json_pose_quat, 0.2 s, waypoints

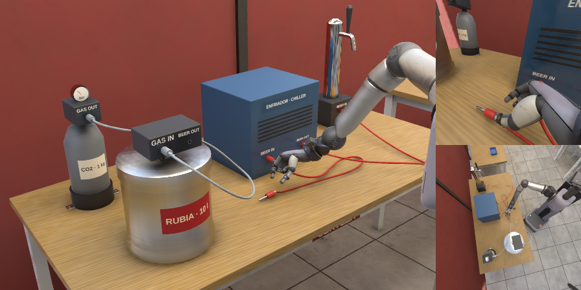R 530 -325 56, 30 60 -74, 89 -45 0, 16, tips 13 20 104, 13 59 105, 5 37 62, -8 34 55. Base. Camera 107 914 749, 41 -82 -41, -90 -43 -4
{"arm": {"position": [0.530, -0.325, 0.056], "rotation": [0.188, -0.796, -0.489, -0.305], "gripper": 0.016, "thumb": [0.013, 0.020, 0.104], "index": [0.013, 0.059, 0.105], "middle": [0.005, 0.037, 0.062], "ring": [-0.008, 0.034, 0.055]}, "base": [0.000, 0.000, 0.000]}

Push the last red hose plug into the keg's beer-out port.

{"arm": {"position": [0.536, -0.311, 0.038], "rotation": [0.184, -0.802, -0.478, -0.307], "thumb": [0.013, 0.019, 0.104], "index": [0.013, 0.060, 0.105], "middle": [0.005, 0.037, 0.063]}}
